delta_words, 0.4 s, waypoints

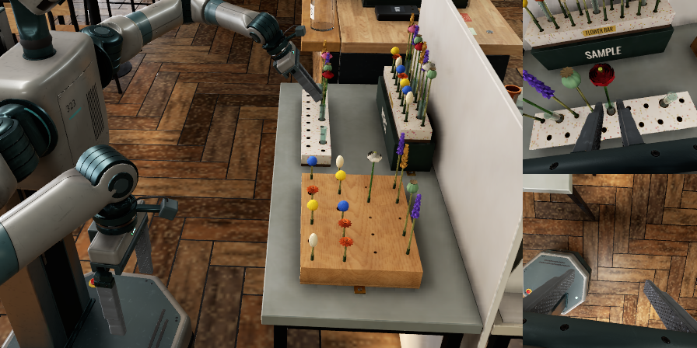R -231 739 672, 0 100 0, -17 0 -99, 128. L 157 804 1526, 61 79 -5, -7 0 -100, 24. Base. Camera 926, -1 58 81, 100 1 0

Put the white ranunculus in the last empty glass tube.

R right 0 tipaway 0 L left 11 up 27 near 143 tipaway 0 close 7 B500500500
